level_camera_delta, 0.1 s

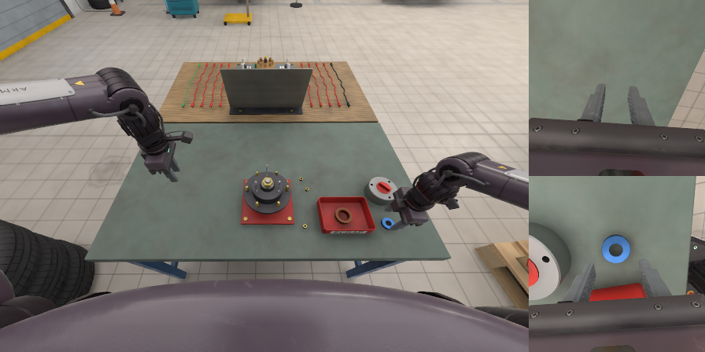R 447 629 255, -1 100 -1, -9 -1 -100, 58. L -288 492 351, 0 100 0, 9 0 -100, 30. Base. Head 0 55. Camera 685, 0 82 57, 100 0 0

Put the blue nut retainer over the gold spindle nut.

R512509498500498500500 L500500500 B500500500 E501500
